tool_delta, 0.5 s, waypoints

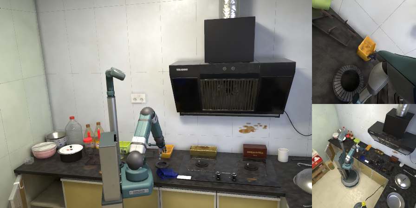R 4 957 2073, 0 100 0, 29 0 96, 96, tips 15 -30 112, 21 124 113, 4 124 114. Base. Camera 1041, -1 23 97, 100 5 0

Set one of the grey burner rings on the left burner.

R503498552500500499500t500500500i500500500m500500500 B500500500
